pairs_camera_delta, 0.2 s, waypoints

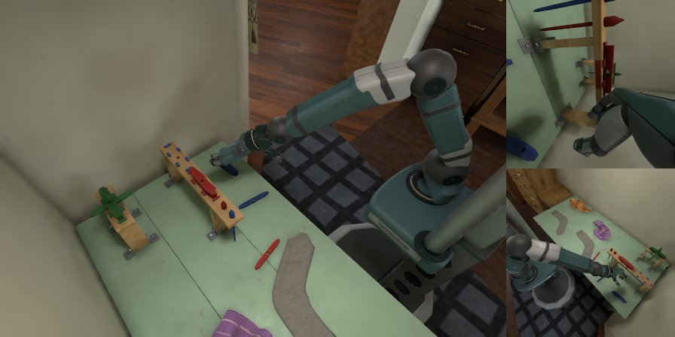R -103 -40 919, -46 -1 89, -79 46 -40, 29, tips 15 16 125, 16 78 126, 7 43 74. Base. Camera 854, 0 -62 -78

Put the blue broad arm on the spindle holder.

position x=+10 y=+5 z=+95 rotation rx=+6.8 ry=-2.2 rz=+3.0 grip=+1 thumb thumb_x=+0 thumb_y=-1 thumb_z=+0 index index_x=+0 index_y=+0 index_z=+0 middle middle_x=+0 middle_y=+0 middle_z=+0 | base forward=+0 left=+0 turn_left=-0.1
